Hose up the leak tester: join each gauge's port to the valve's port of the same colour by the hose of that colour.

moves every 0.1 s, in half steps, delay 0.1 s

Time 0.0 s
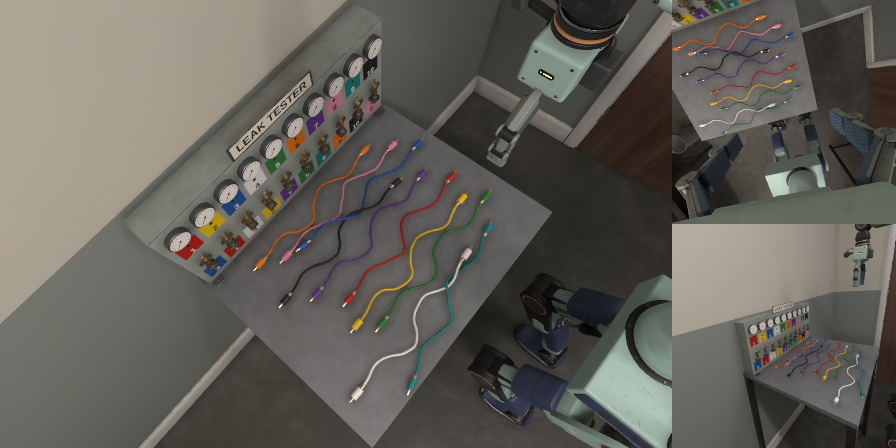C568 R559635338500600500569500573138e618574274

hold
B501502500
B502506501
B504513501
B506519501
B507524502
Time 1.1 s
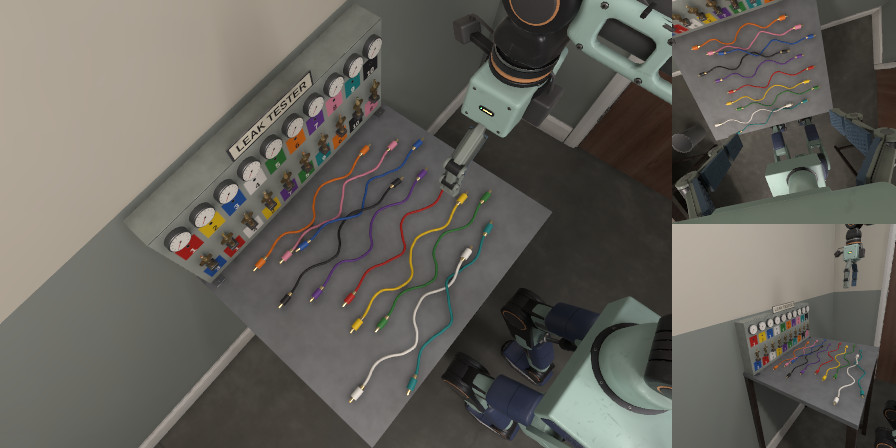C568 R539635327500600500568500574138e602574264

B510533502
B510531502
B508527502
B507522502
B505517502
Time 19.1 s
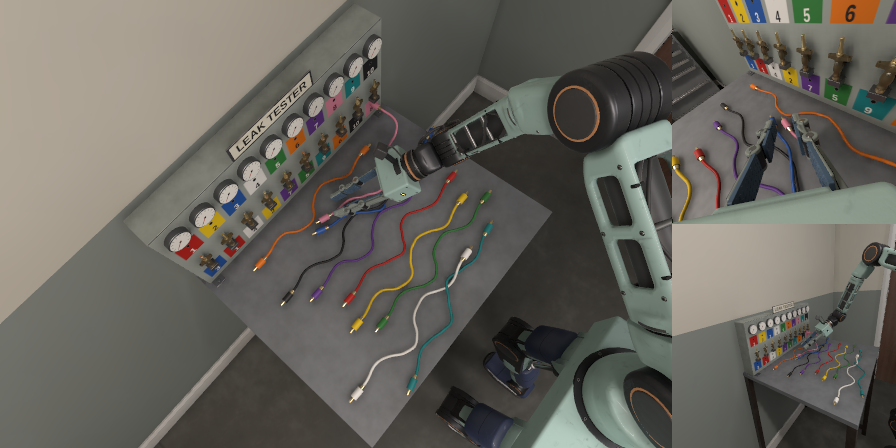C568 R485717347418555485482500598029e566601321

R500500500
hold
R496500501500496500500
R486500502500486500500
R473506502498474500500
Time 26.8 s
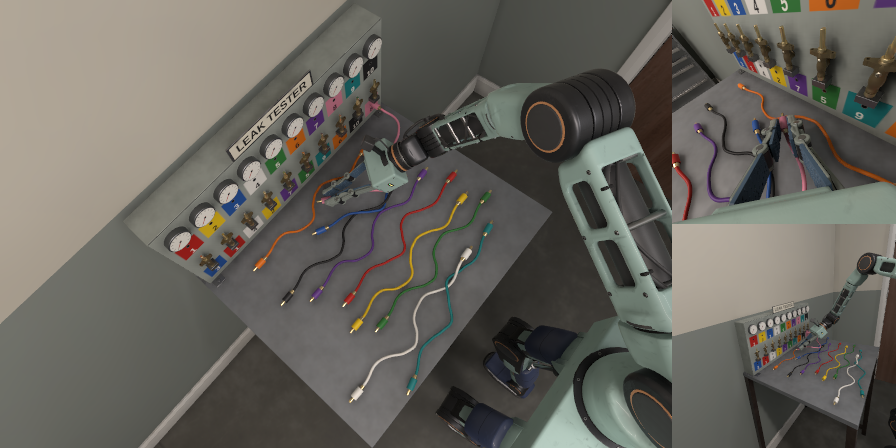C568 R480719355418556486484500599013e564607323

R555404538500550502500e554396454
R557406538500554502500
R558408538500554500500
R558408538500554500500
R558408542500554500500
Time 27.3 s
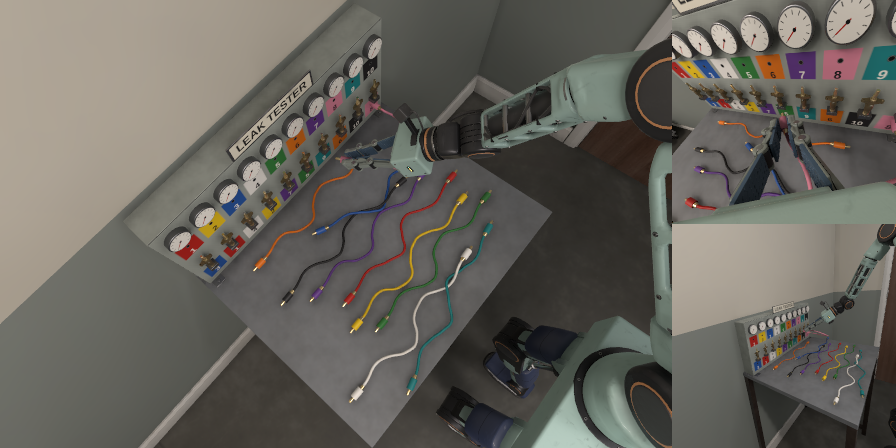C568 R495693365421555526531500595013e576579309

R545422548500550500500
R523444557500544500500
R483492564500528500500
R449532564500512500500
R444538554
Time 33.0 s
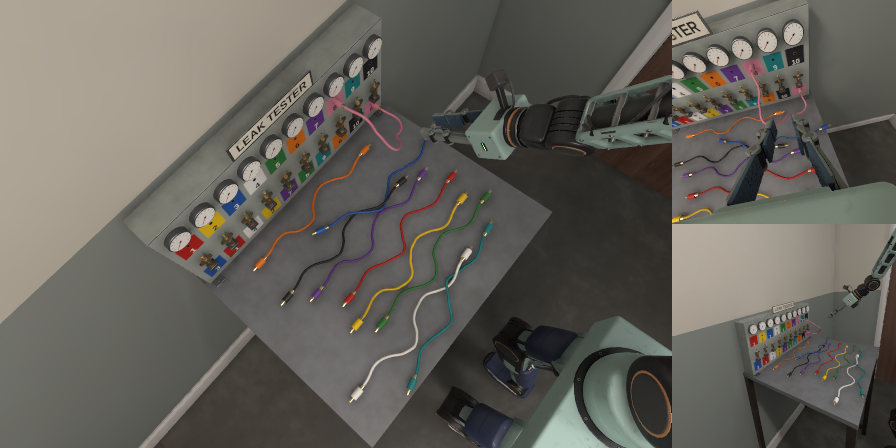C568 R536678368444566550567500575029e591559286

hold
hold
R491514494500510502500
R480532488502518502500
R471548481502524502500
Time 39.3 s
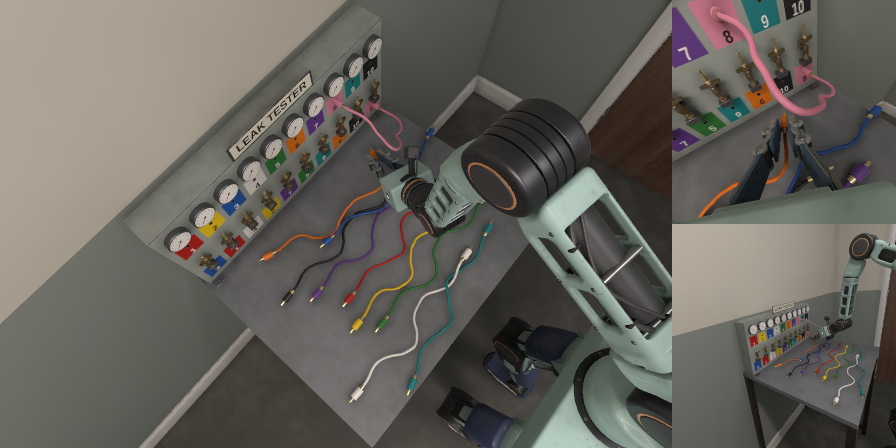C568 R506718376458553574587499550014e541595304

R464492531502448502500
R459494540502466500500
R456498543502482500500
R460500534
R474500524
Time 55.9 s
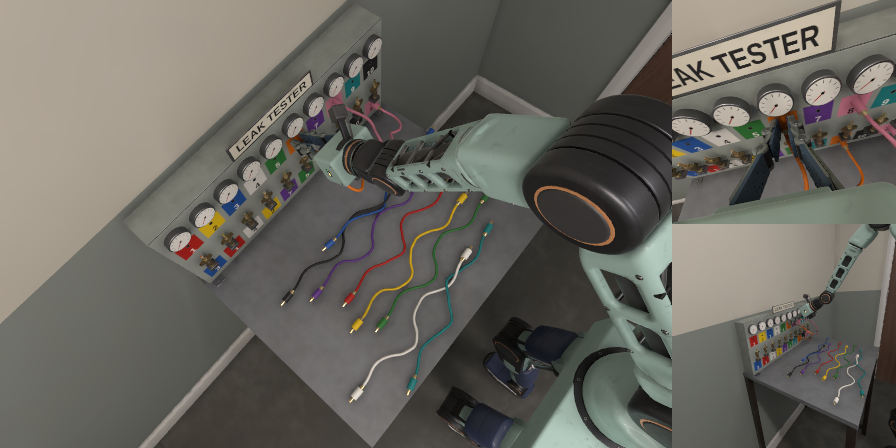C568 R468682368438555557567499574013e545574286

hold
hold
hold
R503498496
R514492488
R526482478
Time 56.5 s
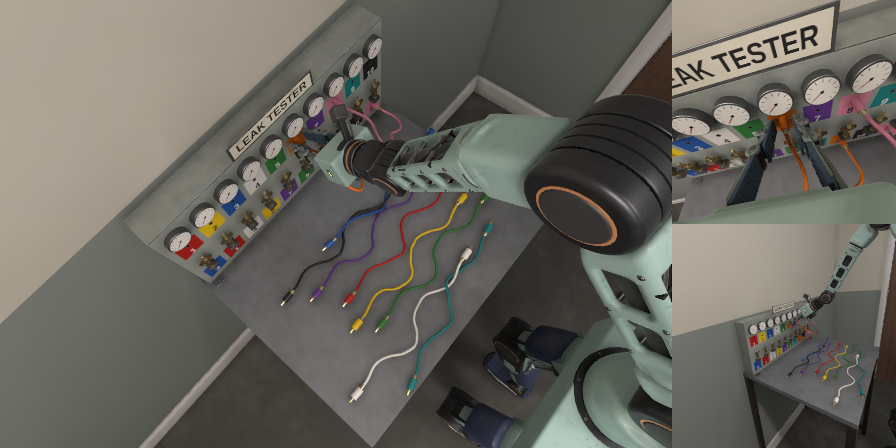C568 R469682367438555557567499574030e546574285

R540470468
R553468464498498500500
R569480465496500497500
R581496467497500495500
R585504468495500495500
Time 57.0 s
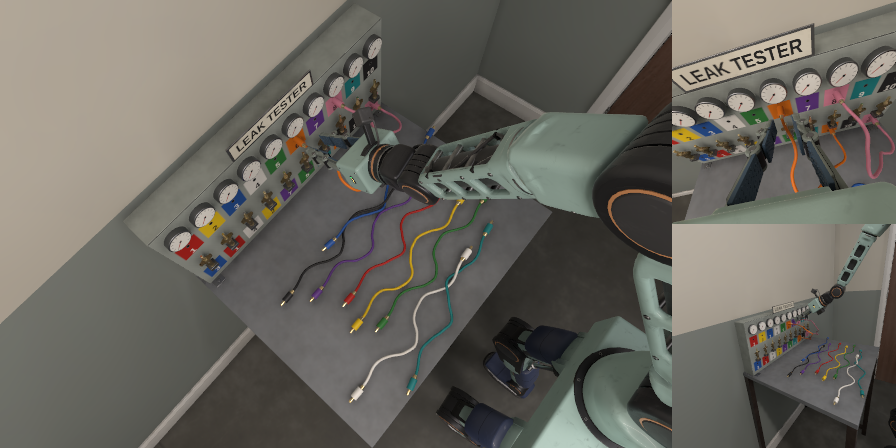C568 R481675359439556556567500574030e555565280

R582506471493500493500
R578506472493500493500
R578508472493500493500
R580510473491500492500
R571510473491500492500
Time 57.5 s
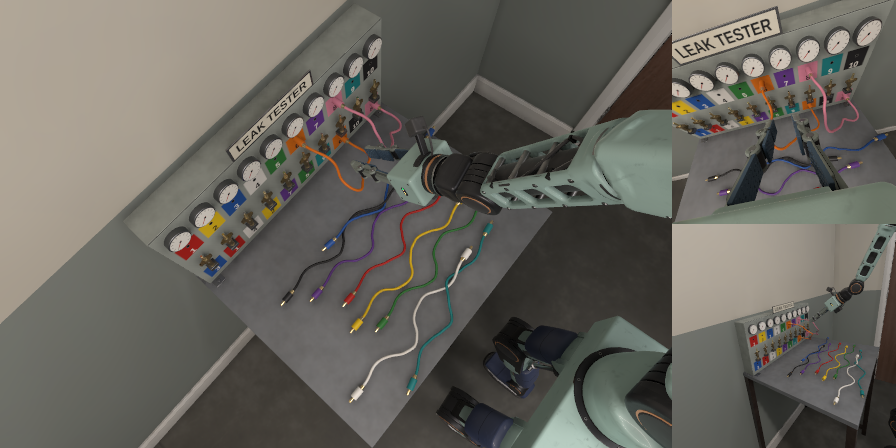C568 R503677351442562553567500574030e568558275

R553508476495500493500
R534506481
R513502492
R504500499
hold
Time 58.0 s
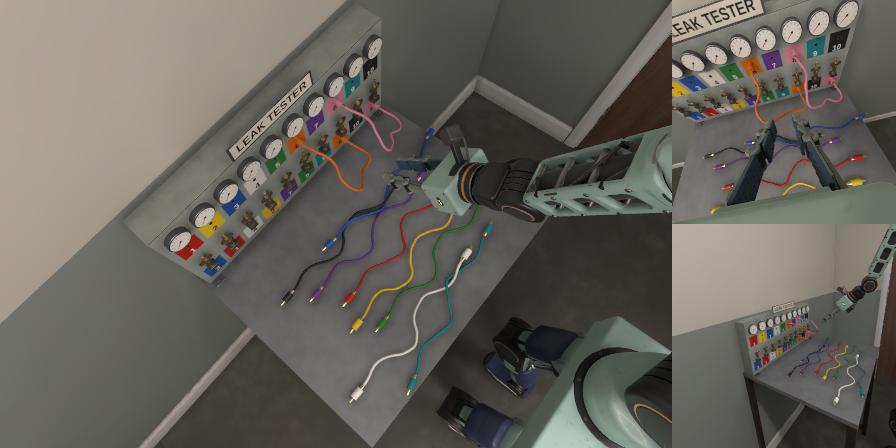C568 R516678345445566550567500574030e574555272

hold
hold
hold
R498500502
hold
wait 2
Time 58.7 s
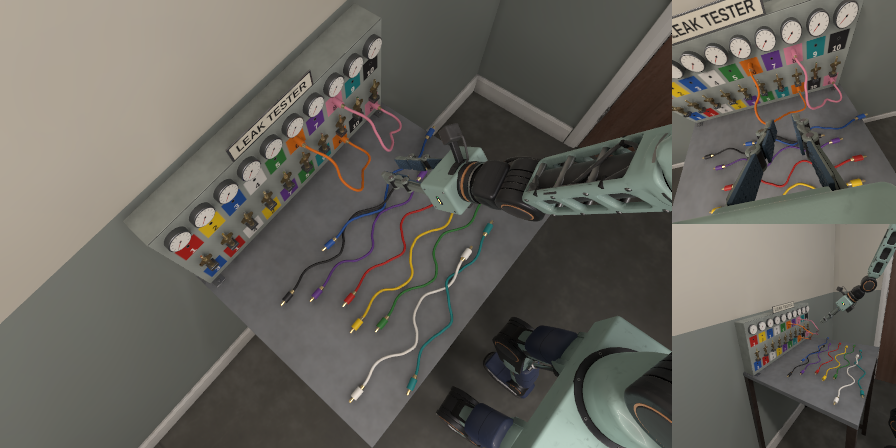C568 R515678346445566550567500574030e574555272

R500504502502508502500
R497510506505516507500
R494526509510528512500e435520511
R496540513514542513500
R499548516517550509500
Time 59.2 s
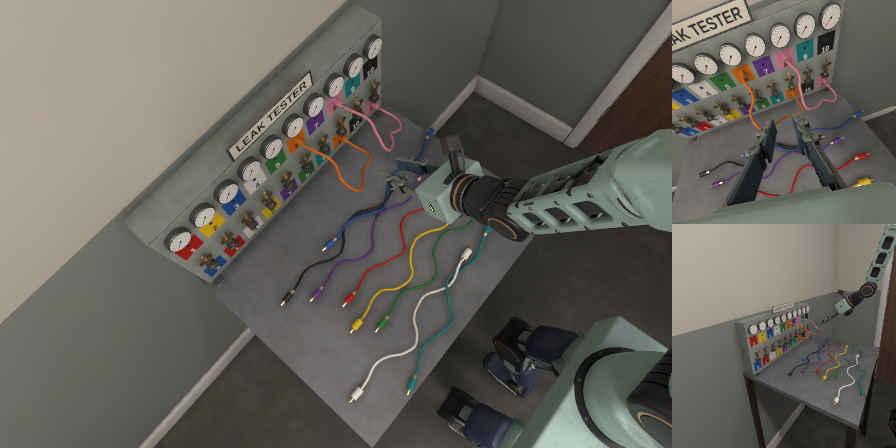C568 R515682347450560562578501563030e567557273

R503552517515552507500
R503554517513554504500
R502554514510554502500
R500554512506554501500
R500554510502554500500
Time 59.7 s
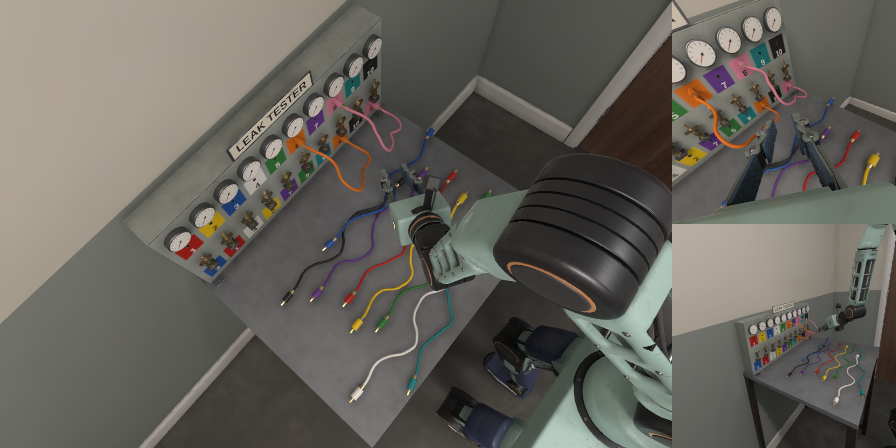C568 R515695352483550585598500519030e537573274

R501556508498554500500
R499556508494554501500
R501556506489550502500
R503554507489544502500
R507546509491528503500
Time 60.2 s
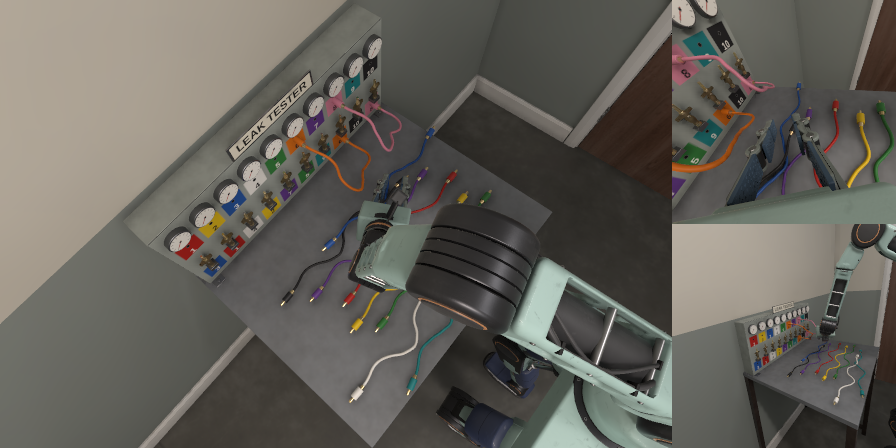C568 R515710355524553581596499472030e522590273

R507536509
R505520507
R502506502500500500500
hold
hold
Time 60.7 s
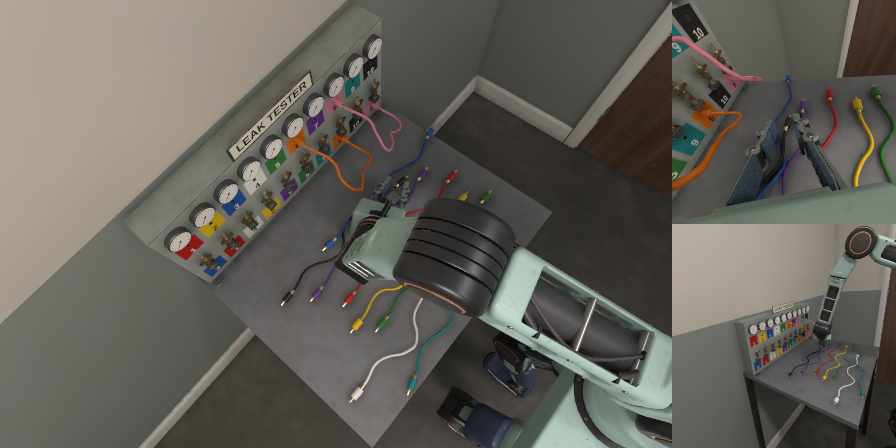C568 R516717356531555577593499463030e519597278

R503502509500506500492
R505506519500512500500
R507518530500518500500
R509530534500520500500
R510540528500516500500
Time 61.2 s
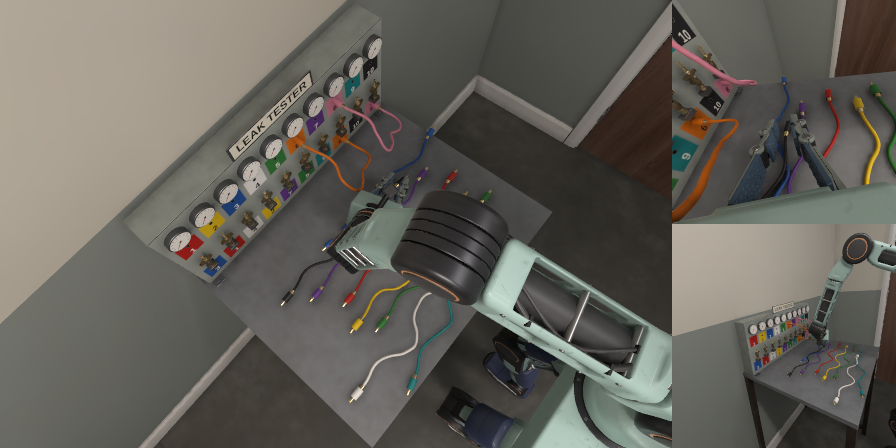C568 R518719361539555574589499454022e519600281

R506544515
R503534507
R502520502500500500500
R500510500
hold
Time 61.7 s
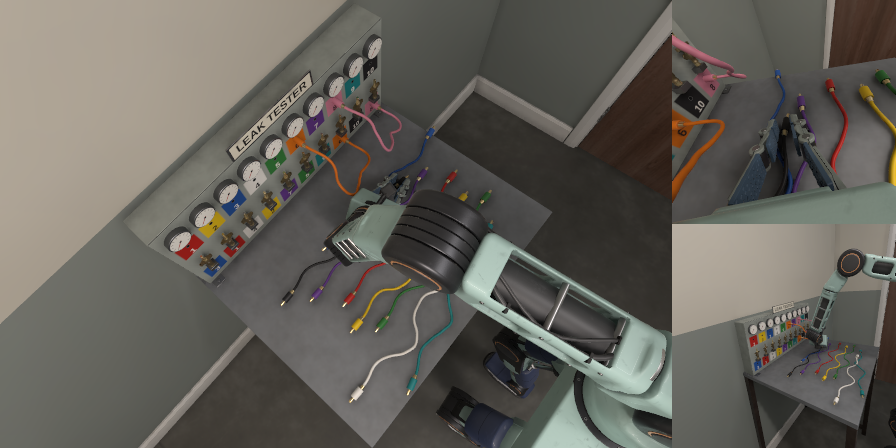C568 R519728364543555572586499449022e518610286

hold
hold
R500500500500500500479
hold
hold
hold
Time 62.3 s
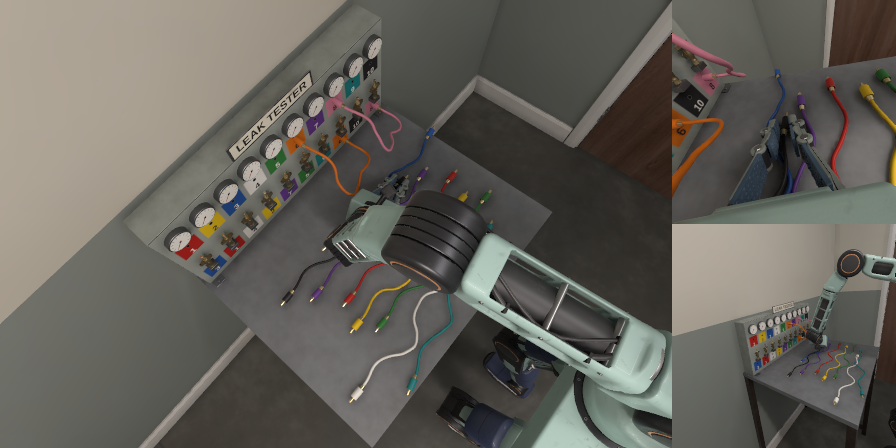C568 R519728364543555572586499449016e517611286

hold
hold
hold
hold
R500478500
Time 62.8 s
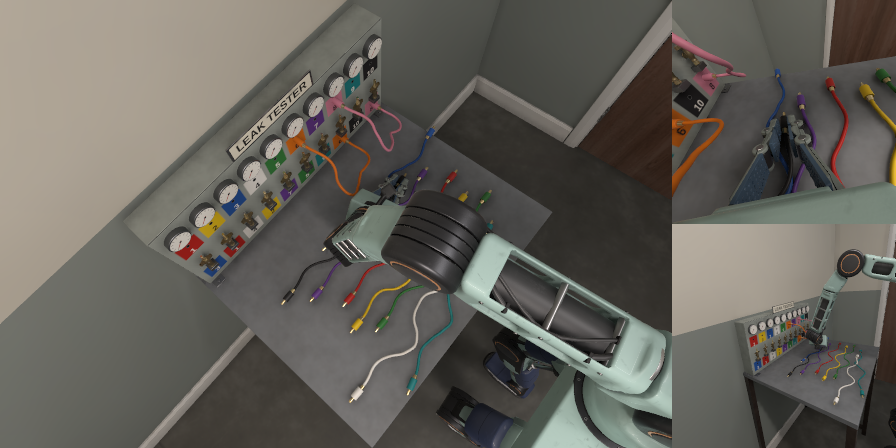C568 R519728364543555572586499449014e517611286

R502458500500496502500
R512444502497482504500
R524442504493466503500
R526452504491454503500
R528466505492448501500e544432493
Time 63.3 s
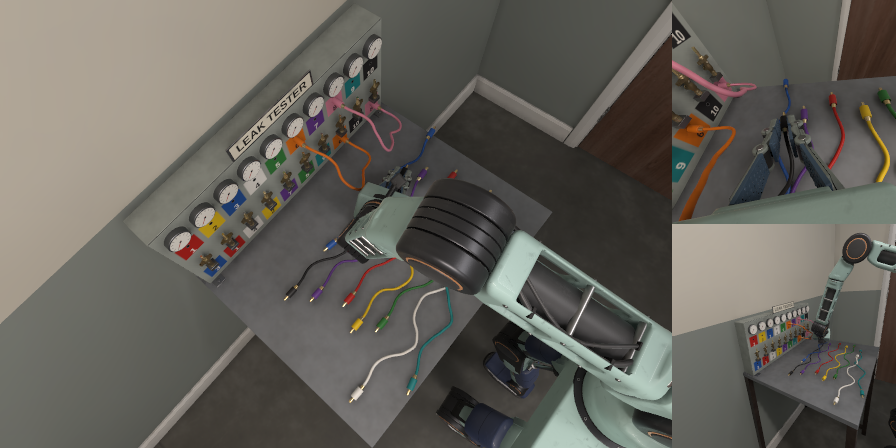C568 R521717364531557576592500462014e522597283

R527474507494446499500e554442515
R525474508496446499500
R521472508498446500500
R519470507502444500500
R519468507506442501500
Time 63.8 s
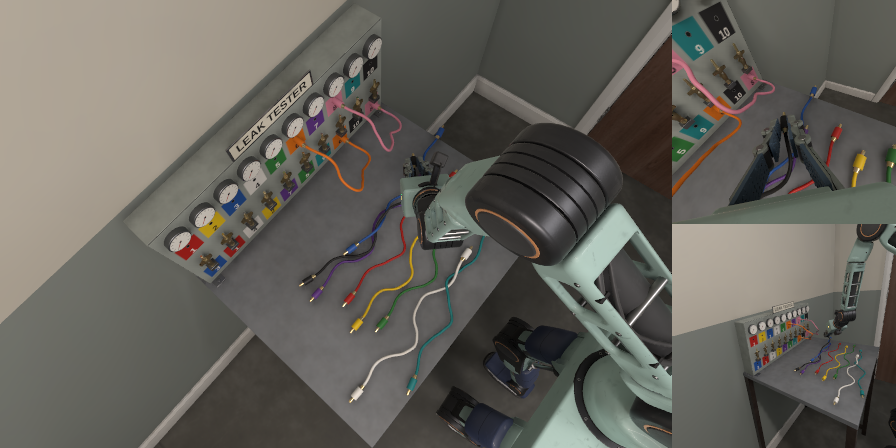C568 R528709366493562579600499510014e538581288

R519466507508440503500
R521464508509440506500
R523464508511442508500
R523466506513446508500
R521466506512450510500
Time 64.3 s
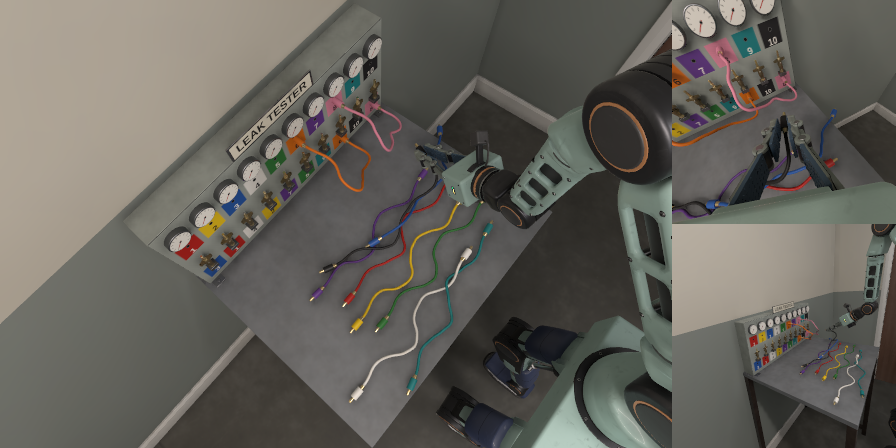C568 R534700367451556567581500559014e563575301

R506476513509464508500
R488488520505480505500
R483496517
R492498509
hold
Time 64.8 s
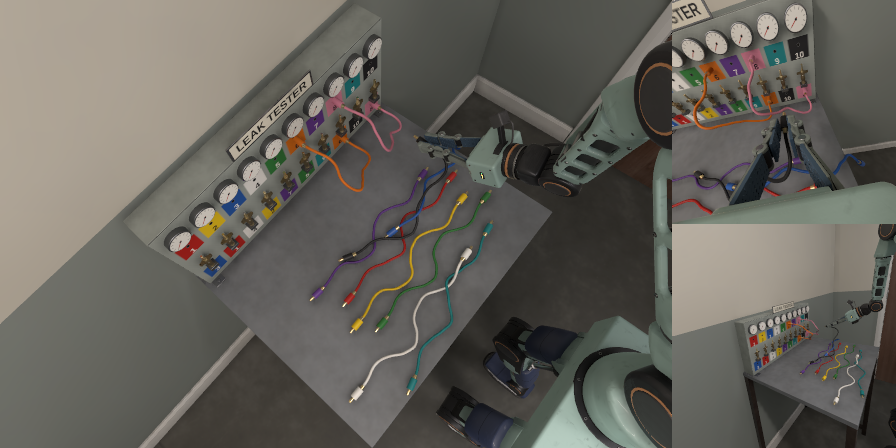C568 R535695370432548555562500578014e574577307

hold
hold
hold
hold
hold
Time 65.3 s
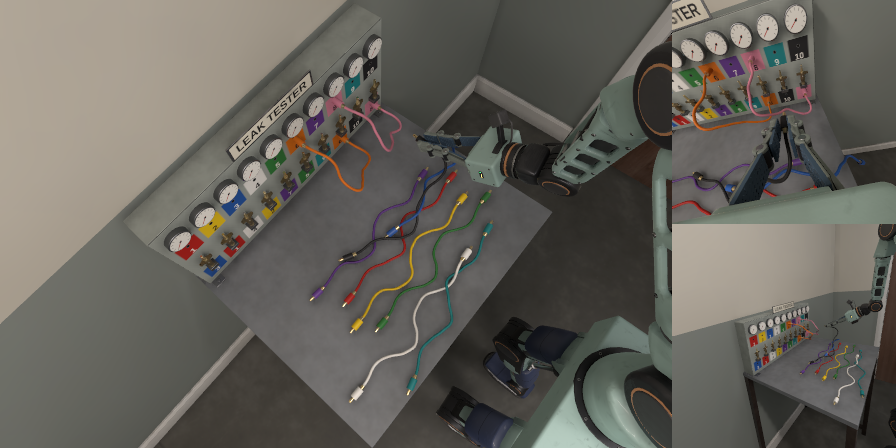C568 R535695370432548555562500578014e574577307

hold
hold
hold
hold
hold
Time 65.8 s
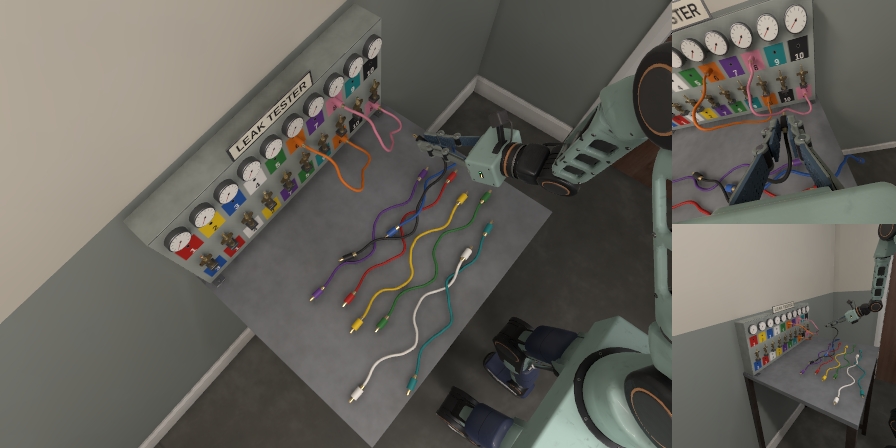C568 R535695370432548555562499578014e574577307

R488498510
R476496524
R461496538500498500500
R454498547
R451502551502500500500
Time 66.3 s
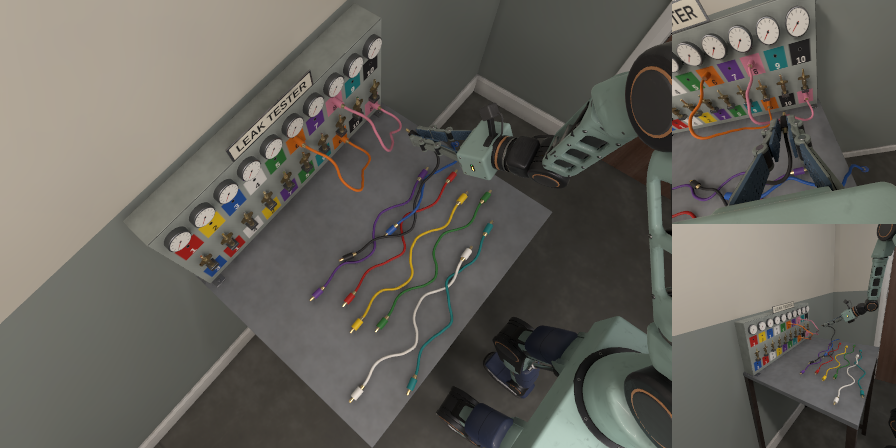C568 R530694375431548554562500579014e572578307

R447506552
R447512550
R449518548
R457534539
R467552529
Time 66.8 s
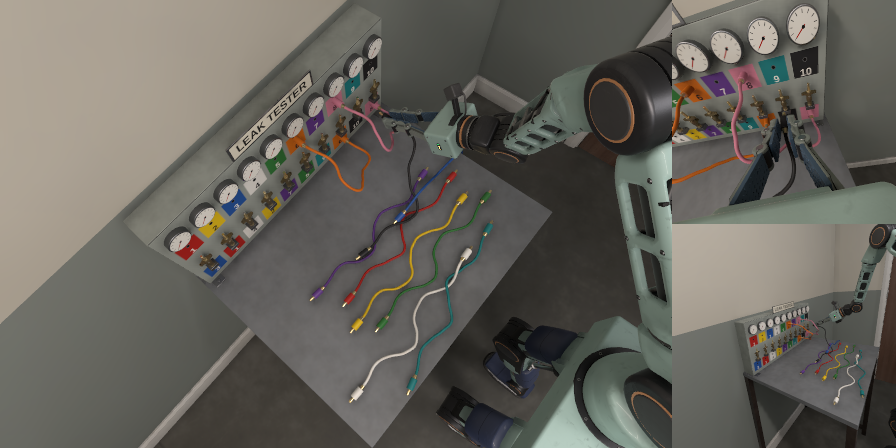C568 R516697389431548554561499579014e566585311

R479566517
R484570510
R480564513
R474552520
R474532520
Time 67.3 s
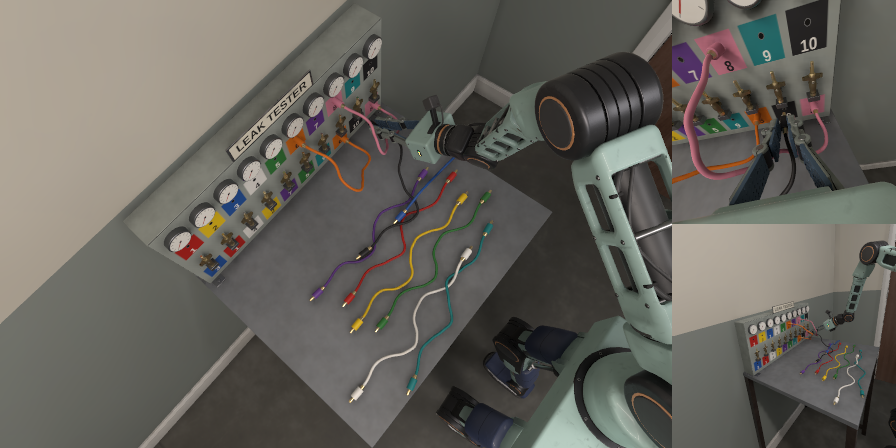C568 R509713394431547555562499579014e561600319

R481512515
R490502509
hold
hold
hold
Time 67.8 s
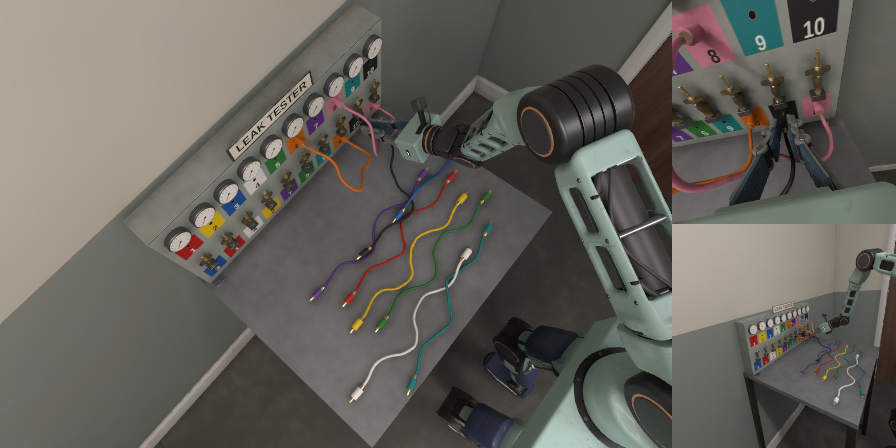C568 R504718398431548555562499579014e559605321

hold
R495500505
R492498509498502500500
R490500509
R490498509e488504496
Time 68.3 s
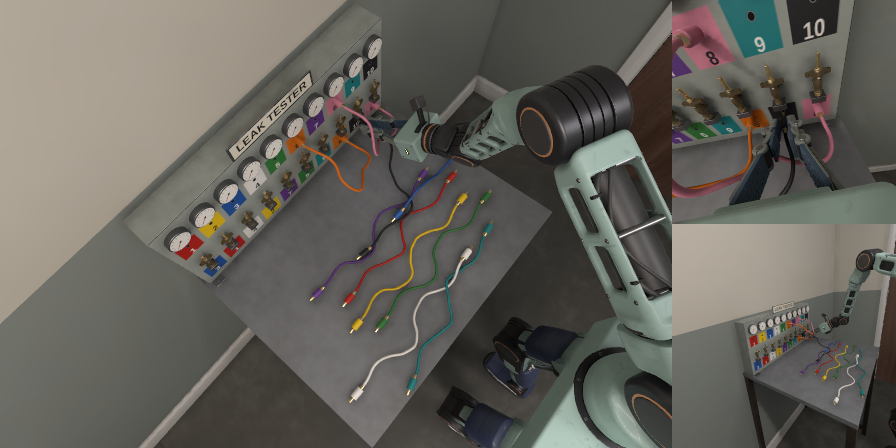C568 R504718399431548555562499578014e559606321

R488498510502500500500
R488494512504500503500
R488494510
hold
R493494507
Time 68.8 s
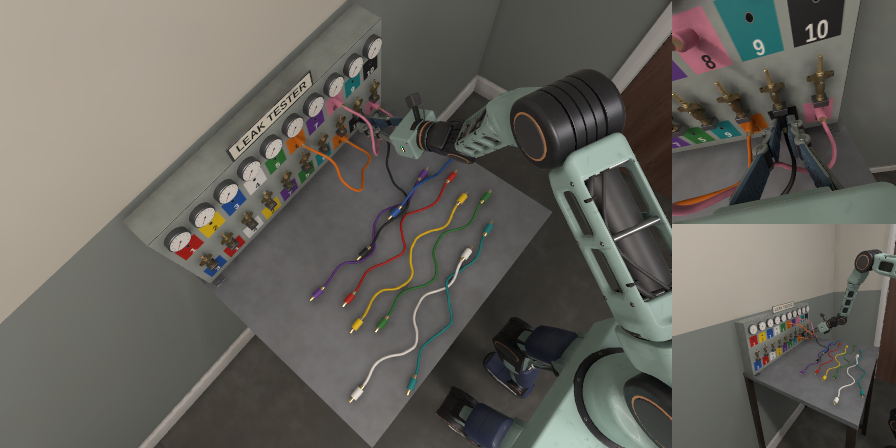C568 R502718400431548555562499578013e557607320

hold
hold
R486492512504504503500
R481492517503508505500
R474490524505506505500
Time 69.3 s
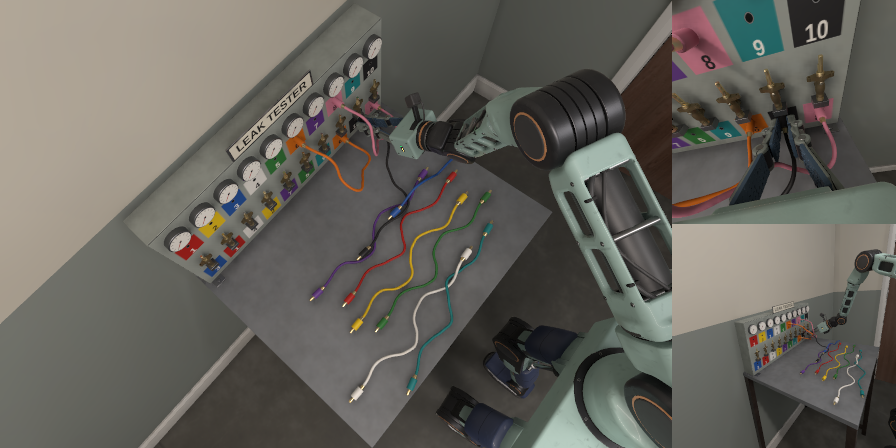C568 R501717400432548555563499578013e557607320

R471486530507502507500
R471484528
R468484531507500507500
R468484531509500508500
R469484529
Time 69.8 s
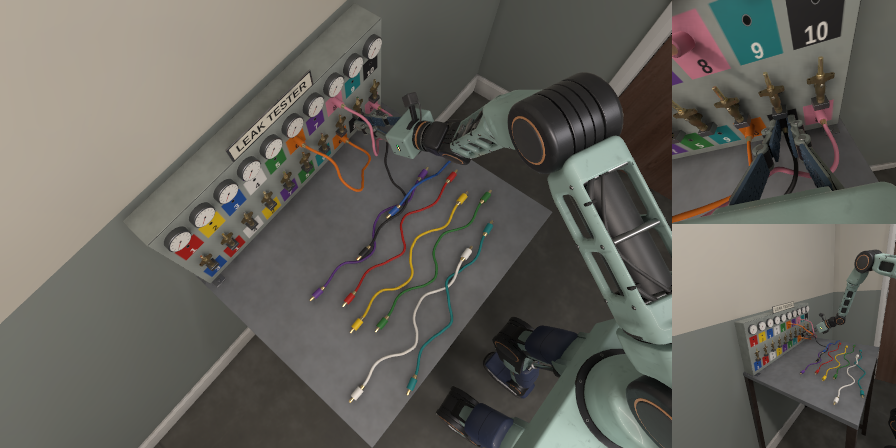C568 R501717401433548557565500576013e556607320

R478490521505500505500
R490496511502500500500
R495500503502500500500
R500502498500500498500
R502502498
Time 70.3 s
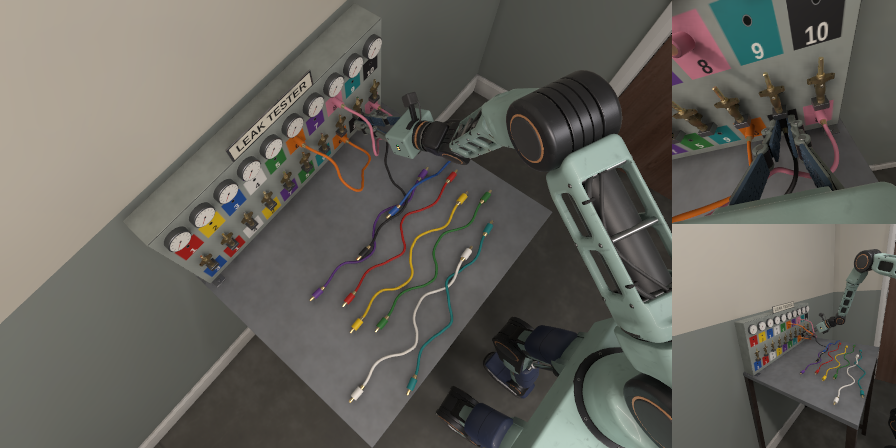C568 R501717401433548557565499576013e556606320

hold
hold
R502504498500500500515
hold
R502502498
